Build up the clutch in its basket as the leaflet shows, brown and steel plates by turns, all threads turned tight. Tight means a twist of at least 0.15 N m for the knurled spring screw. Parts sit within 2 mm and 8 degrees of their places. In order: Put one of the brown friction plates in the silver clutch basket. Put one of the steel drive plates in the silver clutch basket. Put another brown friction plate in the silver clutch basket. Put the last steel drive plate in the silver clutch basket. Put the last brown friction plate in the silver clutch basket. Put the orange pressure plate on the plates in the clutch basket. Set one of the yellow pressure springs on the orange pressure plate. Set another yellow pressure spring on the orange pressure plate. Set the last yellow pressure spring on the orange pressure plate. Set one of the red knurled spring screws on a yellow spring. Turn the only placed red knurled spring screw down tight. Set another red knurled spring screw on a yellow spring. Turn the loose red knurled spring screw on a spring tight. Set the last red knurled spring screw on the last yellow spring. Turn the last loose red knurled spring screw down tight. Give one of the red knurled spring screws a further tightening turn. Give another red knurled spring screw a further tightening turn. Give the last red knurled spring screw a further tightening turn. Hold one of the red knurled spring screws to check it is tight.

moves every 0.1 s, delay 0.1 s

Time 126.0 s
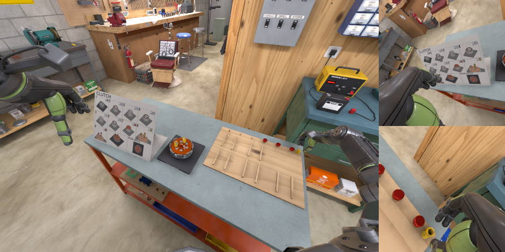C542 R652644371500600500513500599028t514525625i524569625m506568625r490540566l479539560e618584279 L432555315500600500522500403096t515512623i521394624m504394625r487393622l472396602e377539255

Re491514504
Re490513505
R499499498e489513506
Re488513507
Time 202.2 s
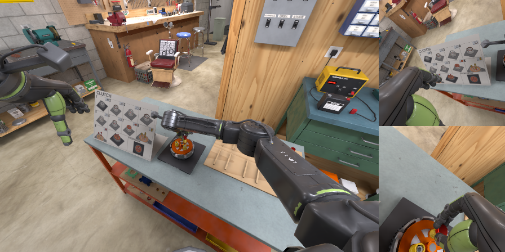C542 R495633378500600501554500584009t511538623i523555624m506568626r490543556l478541551e551577320 L433555315500600500522500403096t515512623i521394624m504394625r487393622l472396602e379539254

R505499497499517499500
hold
hold
hold
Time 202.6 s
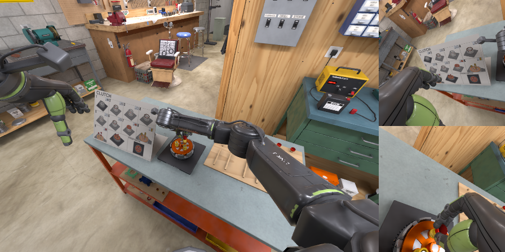C542 R495633378500600501568499573009t512538623i523555624m506568626r490543556l478541551e544577319 L433555315500600500522500403096t515512623i521394624m504394625r487393622l472396602e379539254

R506499496499496500500t506516494i499495498m500487495
R505499496499488500500t500502500i500499500m500499500
R505499496500477500500t500498500i500502500m500502500
R505499496500467500500t499496500i500503500m499504500e534496503
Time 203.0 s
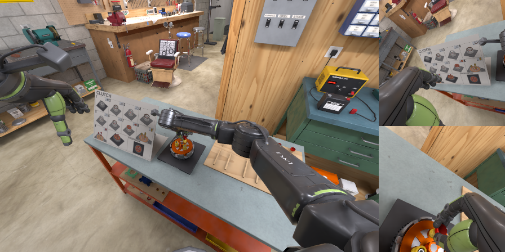C542 R495633378500600500558500582011t513536624i524557625m507569626r490543556l478541551e547577320 L433555315500600500522500403096t515512623i521394624m504394625r487393622l472396602e379539254

R505500497500462499500t499492499i500506499m500505499r500499502l500499501e536494502
R504500498500461499500t501491500i500507500r500499504e537494499
R503500499500461500500t502494501i499507500m500499500l501498505e535496497
R502499499501463501500i499506501m500494500r500499506l501499504
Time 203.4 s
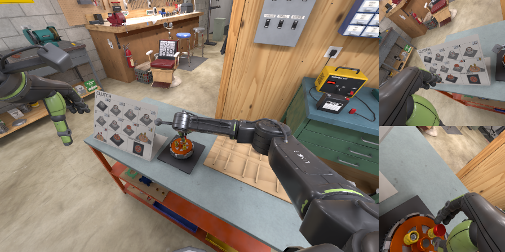C542 R496634377501600500507500600026t513528624i524565625m506574625r490542559l478540552e562575321 L433555315500600500522500403096t515512623i521394624m504394625r487393622l472396602e378539255

R501498499501476501500i499502500m500493500
R501499498500491500500t501500500i500499500r500499505l500500502
Rr500500502l500500502
R500499499r500500502
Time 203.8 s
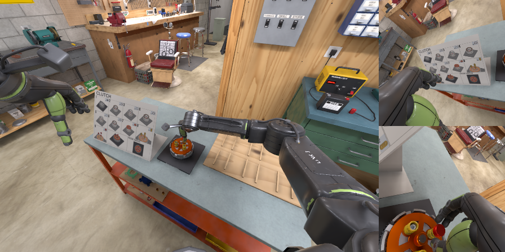C542 R496634377500600500479500598025t514527625i524567625m506567625r490540564l479539557e570575320 L433555315500600500522500403096t515512623i521394624m504394625r487393622l472396602e378539255

Rt501505500i500496500l500500503
hold
Rt500505500i500496500
Rt500505500i500496500
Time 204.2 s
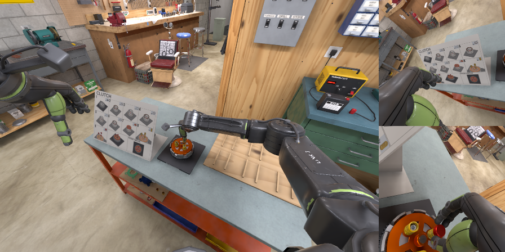C542 R496634377500600500479500598019t515531625i524564625m506567625r490540566l478539560e570574320 L433555315500600500522500403096t515512623i521394624m504394625r487393622l472396602e378539255

Rt500504500i500496500
Rt500502500i500501500
Rt501509497i499496499m500495498r500500499l501500499
Rt502519492i498491497m500490496r500500497l501500497
Rt503523490i498488496m500488495
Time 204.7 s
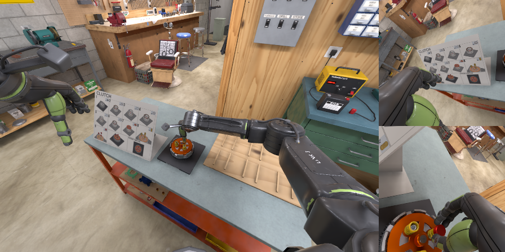C542 R496634377500600500479500598015t515534624i524562625m506567625r490540565l479539559e570574320 L433555315500600500522500403096t515512623i521394624m504394625r487393622l472396602e378539255

Rt502520492i498490496r500500497
R501498499500501500500t502520492m499488496r500500497l501500498
R501498499500508500500l501500498
R500498499500515500500t502521492i499490497r500500497l501500498
R501498499500518500500t503522491m500487495r500500497l500500498
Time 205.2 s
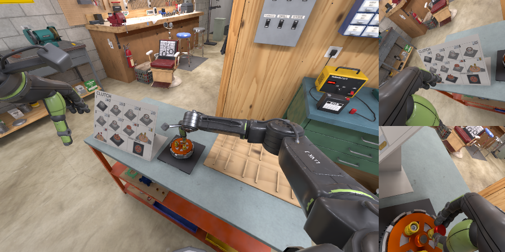C542 R496634377500600500483500599013t515536624i523561625m506566625r490540561l479539556e569575320 L433555315500600500522500403096t515512623i521394624m504394625r487393622l472396602e378539254

R501498499500519500500t504524490i498489496l500500498e485500502
R501499499500519500500t505527489i497489496m499484494r500501497l500500498
R502499499500519500500t506528487i497489496m499483493l500501498
R503499499500519500500t507528487i498489496m499482492
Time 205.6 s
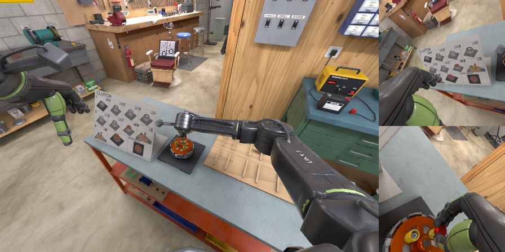C542 R495634377500600500510500599011t512537623i524558624m506567625r491540558l479540553e563575320 L433555315500600500522500403096t515512623i521394624m504394625r487393622l472396602e378539254

R504499499499519500500t509528487i498489496m499480492r499501499l500501499
R504499499499520500500
R504499499499520500500
R504499498499520499500t511528487m499479491r500502499l500501499
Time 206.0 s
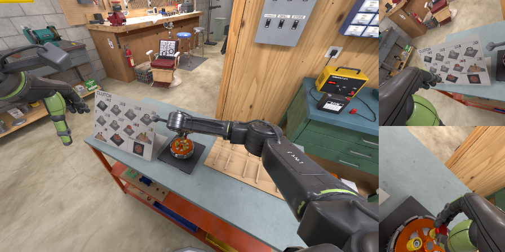C542 R495634377500600500537500593010t510537623i523557624m507568626r490542556l479541552e556577320 L433555315500600500522500403096t515512623i521394624m504394625r487393622l472396602e378539254

R504499498499520499500e478498499
R505499498499520500500t512529487i498490496
R505499497499519500500
R505499497499512499500
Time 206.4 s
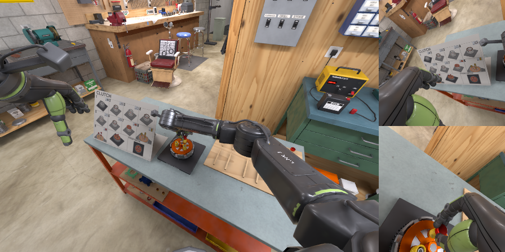C542 R495633378500600500561500579010t510537623i524556624m508568626r490543556l478542551e548577320 L433555315500600500522500403096t515512623i521394624m504394625r487393622l472396602e379539254

Rt513529486m497477490
hold
Rt514529486
Rt511522491i498493497m497482493
Rt504508498i499497499m498494498
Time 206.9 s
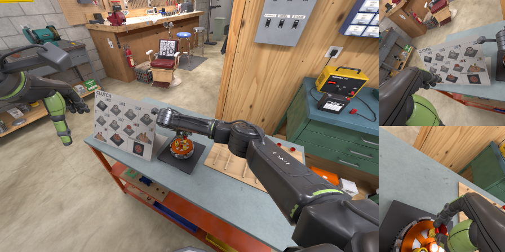C542 R495633378500600500568500573010t511538623i524556624m509568626r490543556l478542551e544577319 L433555315500600500522500403096t515512623i521394624m504394625r487393622l472396602e379539254

Rt499499500i500501500m500501500
Rt499497500i500503500m500503500
R505500497500501500500t500495500i500505500m501504500
R504500497500501500500t502486500i500511500m499508499r500498504l500498504
Rt503488500i499512500m498506499l500499503
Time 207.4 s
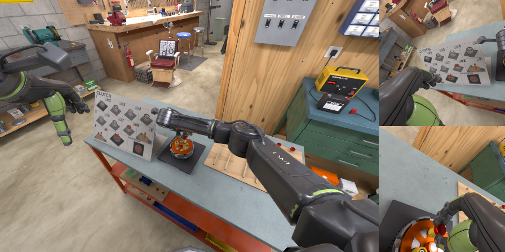C542 R495633378500600500569500573017t510534624i526561625m509572626r490543556l478542551e544577320 L433555315500600500522500403096t515512623i521394624m504394625r487393622l472396602e379539254

R503500499t503492501i498511500m497500500r500498507l501498506
R502498500i498504500m498494500r500500504
R506488500500497500500t502500500i499499500r500500502l500500503
R514479501500494500500t501500500r500500502l500500502
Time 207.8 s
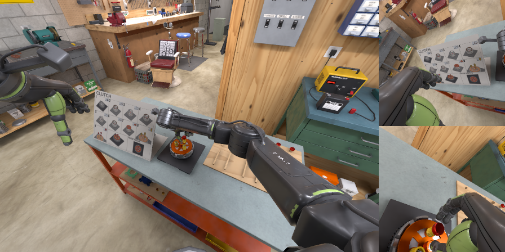C542 R496633378500600500569500572036t514523624i524574625m507574626r490541562l479539557e544577320 L433555315500600500522500403096t515512623i521394624m504394625r487393622l472396602e378539255

R531484501500492500500t501500500l500500502
R547495501500490500500r500500502e552496501
R556502501500490501500i500499501r500500502e559497496
R556503502500490501500e557498491
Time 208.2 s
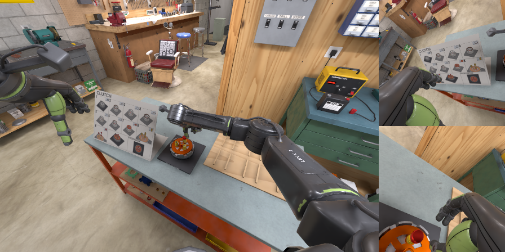C542 R508628378501600500560499580033t515523624i524571625m506571625r490541564l478539559e560575321 L433555315500600500522500403096t515512623i521394624m504394625r487393622l472396602e378539255

R555504501500490500500r500499501e554498487
R555504501500490499500e551496484
R555504501500490500500e548496481
R555503501500491500500e546494478
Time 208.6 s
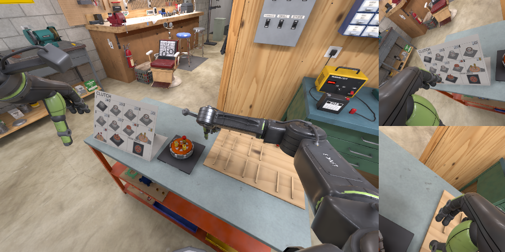C542 R531630379501600500548500588033t515523624i524570626m506571625r490540566l478539559e584573316 L433555315500600500522500403096t515512623i521394624m504394625r487393622l472396602e378539254

R555503501500491500500e541494477
R555504501500490500500e539491475
R555504501501490500500
R554503501501490500500
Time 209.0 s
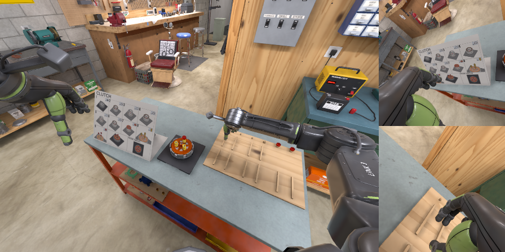C542 R555632380500600500535500594033t515523624i524570626m506571625r490540566l478539559e602570306 L433555315500600500522500403096t515512623i521394624m504394625r487393622l472396602e377539255

R554504501500491499500
R555504501500491499500
R555504501500490500500
R555503501500490500500
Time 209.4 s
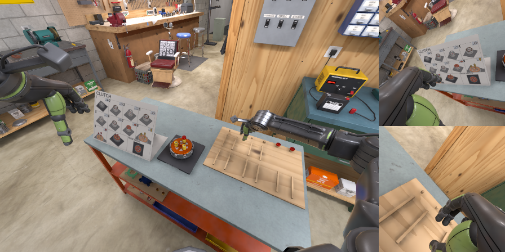C542 R578635380500600500521500598033t515523624i524570626m506571625r490540566l478539559e614567295 L433555315500600500522500403096t515512623i521394624m504394625r487393622l472396602e377539255

R554503501500491499500
R554504501500491499500
R555505500500490500500
R555504500501490499500
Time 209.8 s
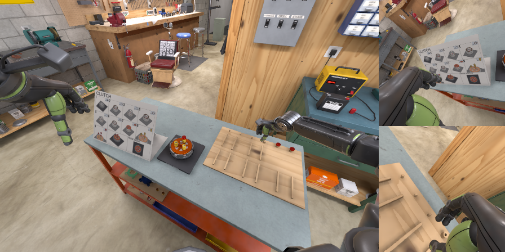C542 R601637381500600499507501600033t515523624i524570626m506571625r490540566l478539559e620565288 L433555315500600500522500403096t515512623i521394624m504394625r487393622l472396602e377539255

R553505500501491499500
R548508499500491499500
R531513499500492499500
R514516498500494499500
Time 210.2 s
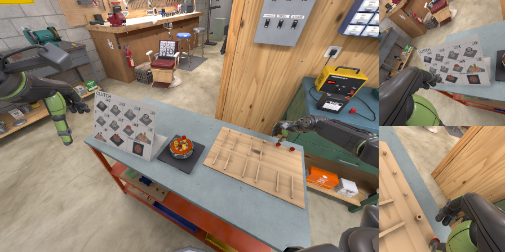C542 R624640382500600500493500600033t515523624i524570626m506571625r490540566l478539559e620567287 L433555315500600500522500403096t515512623i521394624m504394625r487393622l472396602e377539255

R503511498
R500502499500499500500
R499498499
hold
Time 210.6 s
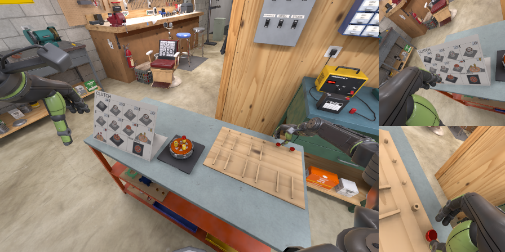C542 R628644382500600500487500599033t515523624i524570626m506571625r490540566l478539559e617571289 L432555315500600500522500403096t515512623i521394624m504394625r487393622l472396602e377539255

hold
hold
Re499505500
Re498510498
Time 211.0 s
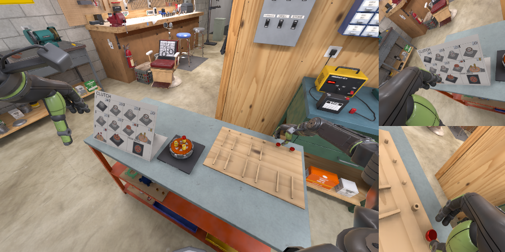C542 R628644382500600500487500599033t515523624i524570626m506571625r490540566l478539559e617571289 L432555315500600500522500403096t515512623i521394624m504394625r487393622l472396602e377539255

R499499498e498512498
R500499498e498512498
Re497512498
R499499498e497512498
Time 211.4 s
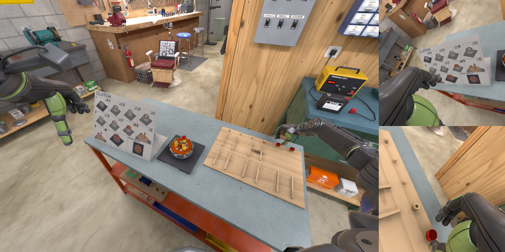C542 R628644382500600500487500599033t515523624i524570626m506571625r490540566l478539559e617575288 L432555315500600500522500403096t515512623i521394624m504394625r487393622l472396602e377539255

R500499498500501500500e496513499
Re495514499
Re495513501
R500499498e494514500
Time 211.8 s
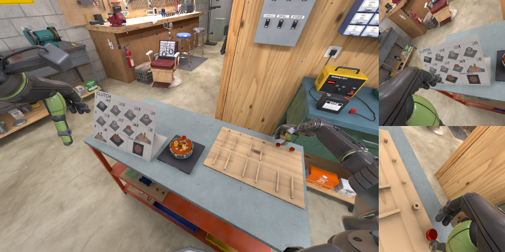C542 R628644382500600500487500599033t515523624i524570626m506571625r490540566l478539559e616581287 L432555315500600500522500403096t515512623i521394624m504394625r487393622l472396602e377539255

Re492516499
Re492514501
Re491513502
Re489514503
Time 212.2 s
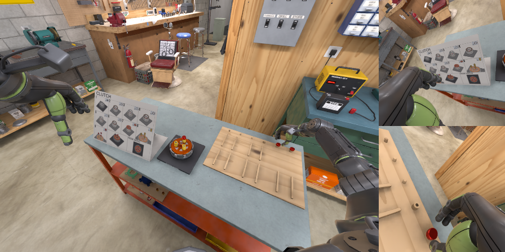C542 R628644382500600501487499599033t515523624i524570626m506571625r490540566l478539559e613587286 L432555315500600500522500403096t515512623i521394624m504394625r487393622l472396602e377539255

R499499498499500500500e488514504
Re488513504
R499499498e487513505
Re487511505
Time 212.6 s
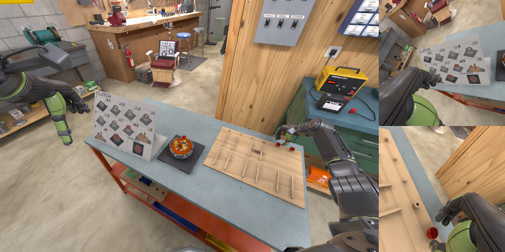C542 R628644382500600500487500599033t515523624i524570626m506571625r490540566l478539559e609593287 L432555315500600500522500403096t515512623i521394624m504394625r487393622l472396602e377539255

hold
R500498499
hold
hold
R499505499
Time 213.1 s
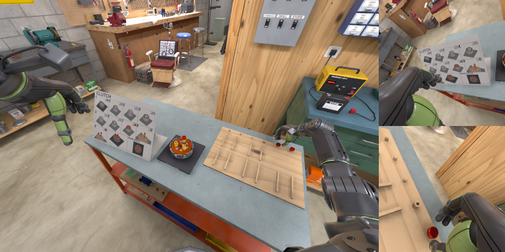C542 R628644382500600500487500599033t515523624i524570626m506571625r490540566l478539559e605596288 L433555315500600500522500403096t515512623i521394624m504394625r487393622l472396602e377539255

R499512500
R499514499
R499510499
R499505499
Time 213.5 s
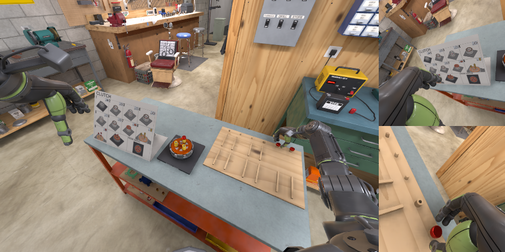C542 R628649382500600500487500599033t515523624i524570626m506571625r490540566l478539559e604596289 L433555315500600500522500403096t515512623i521394624m504394625r487393622l472396602e377539255

hold
hold
hold
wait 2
R498497498
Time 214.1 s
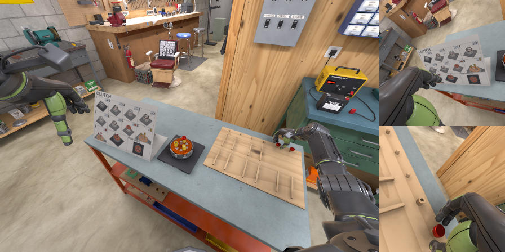C542 R628651382500600500487500599033t515523624i524570626m506571625r490540566l478539559e603596290 L433555315500600500522500403096t515512623i521394624m504394625r487393622l472396602e377539255

hold
hold
hold
Rt500505500i500494500m500495500
hold
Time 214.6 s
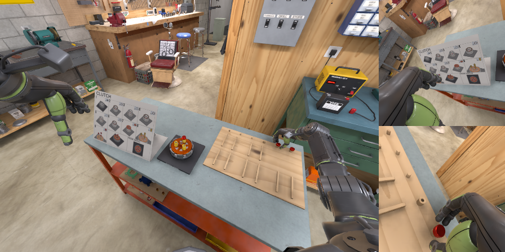C542 R627650382500600500487500599032t515523624i524570626m506571625r490540566l478539559e604597289 L433555315500600500522500403096t515512623i521394624m504394625r487393622l472396602e377539255

Rt500505500i500493500m500495500
Rt500504500i500493500m500495500
Rt500504500i500493500m500495500
Rt500504500i500493500m500499500
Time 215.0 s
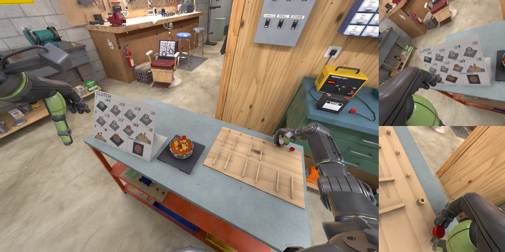C542 R627650382500600500487500599019t515529624i524561626m506565626r490540566l478539559e604597289 L433555315500600500522500403096t515512623i521394624m504394625r487393622l472396602e377539255

Rt500504500i500498499m500501500
Rt500503499i499497499m500497499
Rt501507498i499495498m500494498r500501498l501500498
Rr500500497
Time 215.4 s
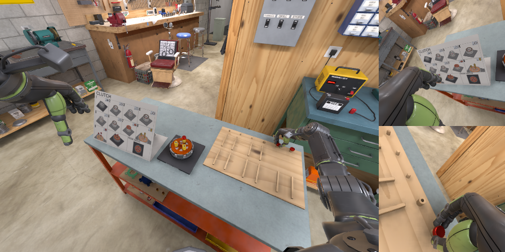C542 R627650382500600500487500599016t515531625i524559626m506564626r490540566l478539559e604597289 L433555315500600500522500403096t515512623i521394624m504394625r487393622l472396602e377539255

R499497499t501508498i499494498m500494498l501500497
R499488499r500500497
R500478499r500500497l500500498
R500472499r500500497l500500498
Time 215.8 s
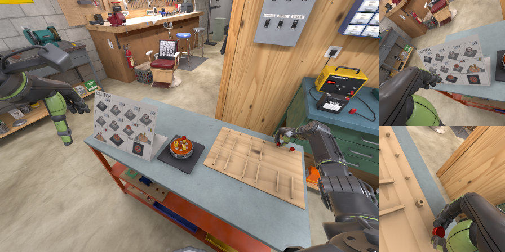C542 R627647382500600500487500599014t515531624i524558626m507563625r490540562l479539556e604596289 L433555315500600500522500403096t515512623i521394624m504394625r487393622l472396602e377539255

R500470499
R499467500500499500500r500500497l500501498
R497463500500496500500
R486464499500492500500
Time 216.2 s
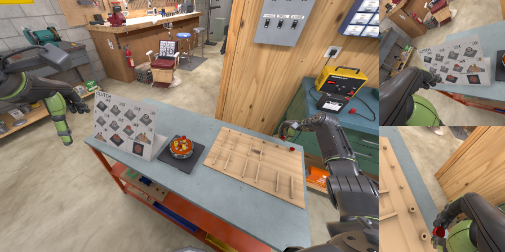C542 R627635382500600500486500599014t515531624i524558626m507563625r491540559l479540554e607594288 L432555315500600500522500403096t515512623i521394624m504394625r487393622l472396602e377539255

R473470498500490500500i499496499r499501499l500501498
R458482497500490501500
R448492495500490501500
R444498495500490501500t501510497i499495498m499494498r500501499
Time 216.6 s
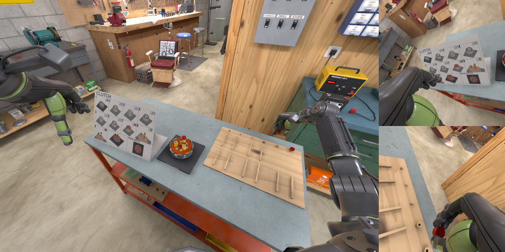C542 R614625381500600500471500596014t515531624i524558626m507563625r490541557l478541552e608593287 L432555315500600500522500403096t515512623i521394624m504394625r487393622l472396602e377539255

R444498495501491501500t501511497i499494498
R444499495500491501500t501512497r500501499
R444499495500490500500r500501499
R443498496500490500500
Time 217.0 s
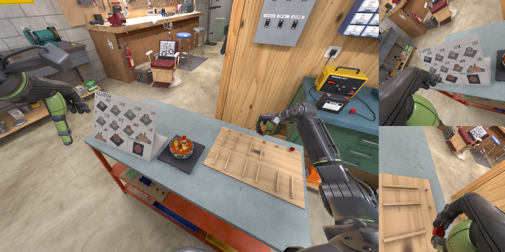C542 R590625379500600500458500591014t515532624i524557626m506563625r490542557l478541551e605599286 L433555315500600500522500403096t515512623i521394624m504394625r487393622l472396602e377539255

R443498495500490501500m500493497r500501499
R444498495500490501500
R444498495500490501500e477510511
R444498495501490500500
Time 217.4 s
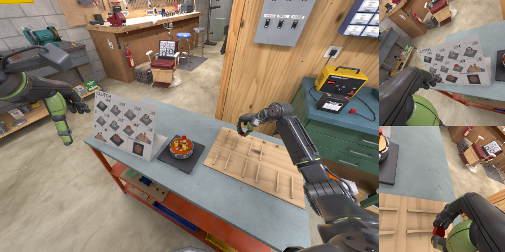C542 R566625377500600500445500584013t515532624i524557626m506563625r490543556l478541551e598603289 L433555315500600500522500403096t515512623i521394624m504394625r487393622l472396602e377539255

R443498495500490500500
R444498495500490501500
R444498495500490501500
R444499495500491501500
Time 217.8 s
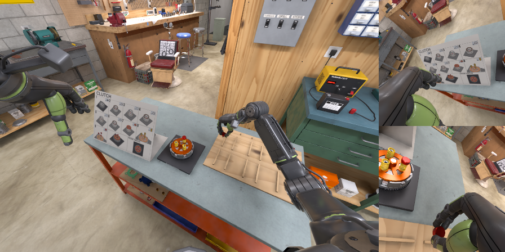C542 R542625376500600500433500574013t515532624i524557626m506563625r490543556l478541551e588606294 L433555315500600500522500403096t515512623i521394624m504394625r487393622l472396602e378539255

R444498495500491501500
R444499495500490500500
R445499495501490500500t500511496
R445499495501490500500
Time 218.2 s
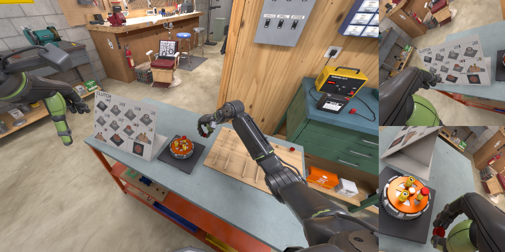C542 R518625374500600500423500564013t515532624i524557626m506563625r490543556l478541551e575606300 L433555315500600500522500403096t515512623i521394624m504394625r487393622l472396602e378539255

R445498494500490501500
R445498494500490501500
R448499495500491500500
R461501496501493500500
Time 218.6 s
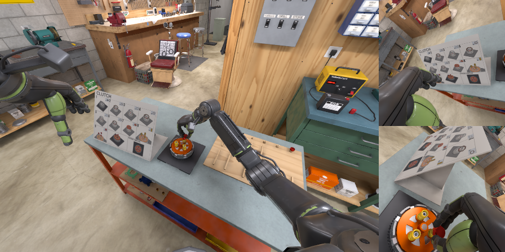C542 R494625372500600500415500552013t515531624i524557626m506563625r490543556l478541551e561605305 L433555315500600500522500403096t515512623i521394624m504394625r487393622l472396602e378539255

R476502497501495501500e489492507
R490501498e499494505
hold
hold
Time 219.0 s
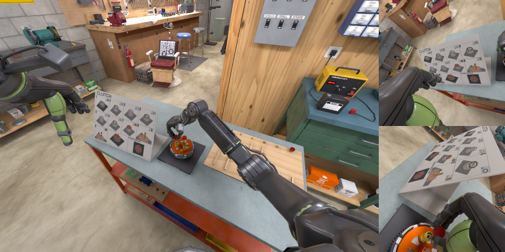C542 R485626371500600500412500547013t515531624i524557626m506563625r490543556l478541551e555601308 L433555315500600500522500403096t515512623i521394624m504394625r487393622l472396602e378539255

hold
R501499499500500500500
hold
R502500499
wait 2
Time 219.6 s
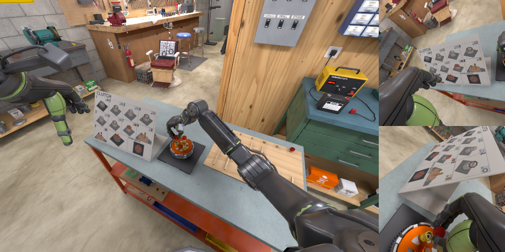C542 R485626371500600500412500547013t515531624i524557626m506563625r490543556l478541551e555602308 L433555315500600500522500403096t515512623i521394624m504394625r487393622l472396602e378539255

hold
R501505499
R501511498
R501511497
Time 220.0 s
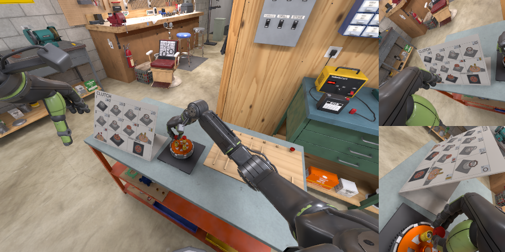C542 R485627371500600500412500547013t515531624i524557626m506563625r490543556l478541551e555602307 L433555315500600500522500403096t515512623i521394624m504394625r487393622l472396602e378539255

R501508498
R501506499
R501505499
R501503499
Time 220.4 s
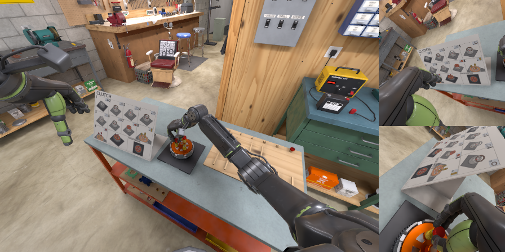C542 R485632371500600500412500547013t515531624i524557626m506563625r490543556l478541551e555604306 L433555315500600500522500403096t515512623i521394624m504394625r487393622l472396602e378539255

hold
hold
R502500499500510500500t500515495i498492497m500490496
R501500499500523500500t500518494i498490496m500489495
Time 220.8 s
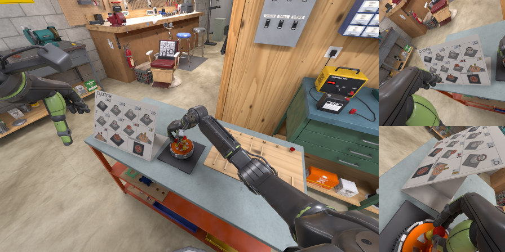C542 R485632371500600500412499547013t515532624i524558626m506563625r490543556l478541551e555604306 L433555315500600500522500403096t515512623i521394624m504394625r487393622l472396602e378539255

R501500499500535500500t501518494
R501500499499543500500i498491497
R501500499499547500500m499488495e484505495
R501500499500548500500
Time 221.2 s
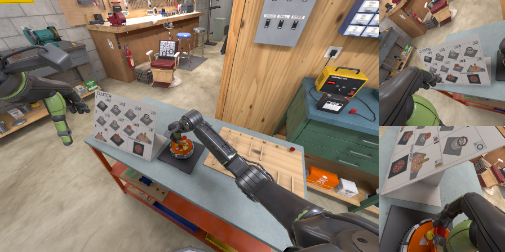C542 R485633371500600500442500582012t514533623i524557625m507564625r490543556l478541551e552609302 L433555315500600500522500403096t515512623i521394624m504394625r487393622l472396602e378539255

R501500500500548500500
R502500499499548499500e461494498
R501500499499548499500e466482508
R501500498499548499500e472471517
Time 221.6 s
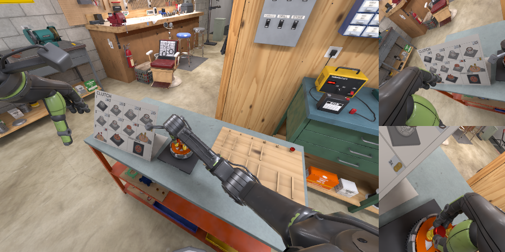C542 R485632372499600500509500600012t514533623i524557626m507564626r490543556l478541551e540608300 L433555315500600500522500403096t515512623i521394624m504394625r487393622l472396602e378539255

R501500498499548500500e471462521
R501500498499546500500t503517495i498490496m499486495e467457518
R501500498499540499500e465457512
R501500497499531499500e469463506
